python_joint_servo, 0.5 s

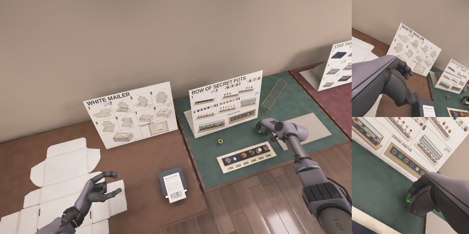R joints 9 40 57 61 -41 -32, 452 -605 23, 0 0 -100, 100 0 0, 12, tips 15 34 124, 22 62 125, 5 60 125, -12 42 57, -28 39 52. L joints -26 23 135 51 -52 52, 369 170 237, 8 -90 -43, -95 -20 23, 48, tips 15 -16 124, 23 -78 126, 5 -78 125, -11 -40 66, -27 -37 59. Torso joints 581. Base. Head -17 60. Camera 223 -20 877, 47 -15 -87, -30 -96 0
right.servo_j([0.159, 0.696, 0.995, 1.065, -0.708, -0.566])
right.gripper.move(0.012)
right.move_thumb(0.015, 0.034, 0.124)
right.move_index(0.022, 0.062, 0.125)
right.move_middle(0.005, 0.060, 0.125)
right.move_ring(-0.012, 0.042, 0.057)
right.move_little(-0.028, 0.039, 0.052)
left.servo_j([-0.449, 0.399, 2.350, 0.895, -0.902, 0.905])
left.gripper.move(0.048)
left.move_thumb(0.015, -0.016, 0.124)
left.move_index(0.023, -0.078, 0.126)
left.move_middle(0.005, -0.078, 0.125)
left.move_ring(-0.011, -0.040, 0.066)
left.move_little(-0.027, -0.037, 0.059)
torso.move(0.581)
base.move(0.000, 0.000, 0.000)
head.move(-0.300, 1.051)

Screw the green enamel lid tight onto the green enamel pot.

right.servo_j([-0.034, 0.648, 1.406, 0.750, -0.769, -0.143])
right.gripper.move(0.000)
right.move_thumb(0.016, 0.044, 0.121)
right.move_index(0.022, 0.057, 0.124)
right.move_middle(0.005, 0.056, 0.123)
right.move_little(-0.027, 0.039, 0.052)
left.servo_j([-0.448, 0.398, 2.350, 0.895, -0.903, 0.905])
left.move_thumb(0.015, -0.015, 0.124)
left.move_index(0.023, -0.079, 0.125)
left.move_middle(0.005, -0.079, 0.125)
